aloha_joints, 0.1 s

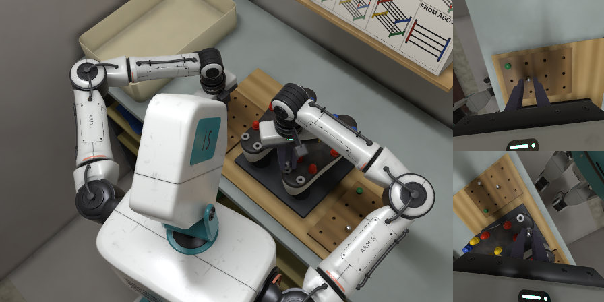R joints 104 20 -80 100 106 -102 -133, 392 -40 197, 0 0 -100, -59 81 0, 16. L joints 104 44 -109 95 100 -81 -56, 492 236 65, 0 0 -100, 97 -24 0, 25. Torso joints 293. Base. Camera -190 -328 1344, 40 33 -85, 52 -85 -8
[1.822, 0.771, -1.900, 1.654, 1.740, -1.409, -0.972, 0.20, 1.807, 0.349, -1.398, 1.754, 1.843, -1.773, -2.321, 0.12, 0.293, 0.000, 0.000, 0.000]

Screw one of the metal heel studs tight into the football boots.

[1.821, 0.771, -1.900, 1.653, 1.739, -1.408, -0.972, 0.20, 1.772, 0.342, -1.359, 1.753, 1.817, -1.806, -2.714, 0.00, 0.293, 0.000, 0.000, 0.000]
